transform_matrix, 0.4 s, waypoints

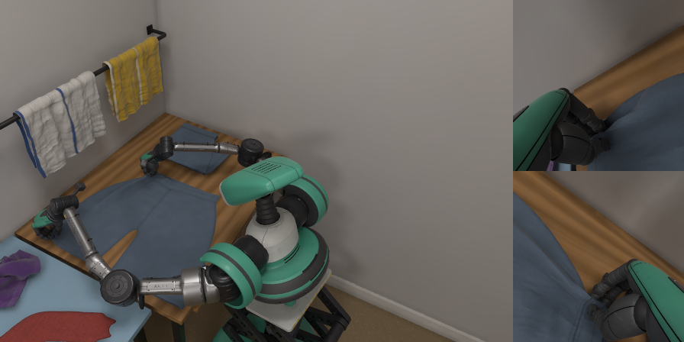R 717 -20 858, -2 -2 -100, 100 2 -2, 0, tips 19 44 121, 23 60 126, 3 58 125, -13 52 122, -28 54 109. L 736 397 860, 0 0 -100, -92 -39 1, 0, tips 15 -39 125, 21 -54 126, 2 -49 126, -12 -47 122, -28 -49 109. Base. Camera -243 670 1952, 40 -62 -67, -79 -60 9
right matrix: -0.025 0.999 -0.022 0.717 1.000 0.024 -0.020 -0.020 -0.019 -0.022 -1.000 0.858; gripper: 0.000; thumb: 0.019 0.044 0.121; index: 0.023 0.060 0.126; middle: 0.003 0.058 0.125; ring: -0.013 0.052 0.122; little: -0.028 0.054 0.109
left matrix: 0.388 -0.922 -0.005 0.736 -0.922 -0.388 -0.002 0.397 0.000 0.005 -1.000 0.860; gripper: 0.000; thumb: 0.015 -0.039 0.125; index: 0.021 -0.054 0.126; middle: 0.002 -0.049 0.126; ring: -0.012 -0.047 0.122; little: -0.028 -0.049 0.109
base: 0.000 0.000 0.000

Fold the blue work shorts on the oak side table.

right matrix: -0.024 0.999 -0.027 0.713 0.999 0.024 -0.021 -0.021 -0.021 -0.027 -0.999 0.875; thumb: 0.020 0.067 0.109; index: 0.020 0.039 0.117; middle: 0.004 0.048 0.120; ring: -0.013 0.051 0.122; little: -0.028 0.053 0.109
left matrix: 0.388 -0.922 -0.004 0.727 -0.922 -0.388 -0.001 0.396 -0.001 0.004 -1.000 0.899; thumb: 0.020 -0.077 0.105; index: 0.019 -0.031 0.115; middle: 0.005 -0.038 0.120; ring: -0.012 -0.048 0.122
